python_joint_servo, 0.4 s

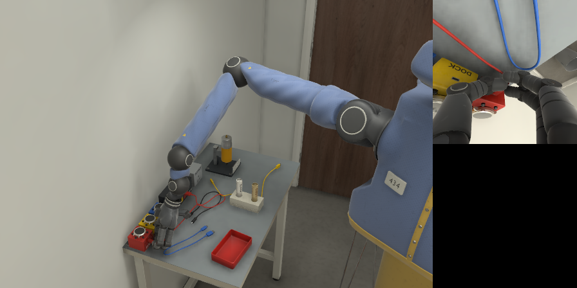R joints 29 91 -56 112 -43 -20 37, 596 -667 26, 40 -6 -92, 37 92 10, 0, tips 0 -7 157, 15 5 159, -15 10 159. Torso joints 746. Base. Camera 1133 431 1243, -50 -67 -54, -79 61 -2
arm.servo_j([0.505, 1.585, -0.972, 1.962, -0.748, -0.341, 0.648])
arm.gripper.move(0.000)
arm.move_thumb(0.000, -0.007, 0.157)
arm.move_index(0.015, 0.005, 0.159)
arm.move_middle(-0.015, 0.010, 0.159)
torso.move(0.746)
base.move(0.000, 0.000, 0.000)

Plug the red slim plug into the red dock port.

arm.servo_j([0.517, 1.572, -0.956, 1.966, -0.809, -0.347, 0.677])
arm.gripper.move(0.016)
arm.move_thumb(0.000, -0.021, 0.160)
arm.move_index(0.015, 0.019, 0.160)
arm.move_middle(-0.015, 0.019, 0.161)
